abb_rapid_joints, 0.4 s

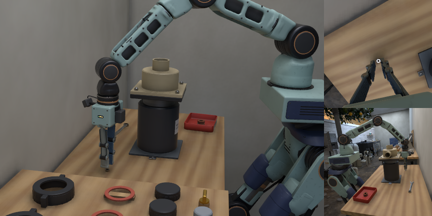R joints -11 63 6 73 -7 45 39, 617 147 40, 0 0 -100, -34 -94 0, 20. Torso joints 354. Camera 507 1360 571, -4 -96 -28, -100 3 4
MoveAbsJ [-10.6,62.6,5.8,73.0,-7.4,44.7,38.6], vmax, fine, tool0;
g_MoveTo 20.4;
Set_torso [354.1];

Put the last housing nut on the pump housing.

MoveAbsJ [-10.7,63.1,5.6,73.2,-7.2,43.9,39.0], vmax, fine, tool0;
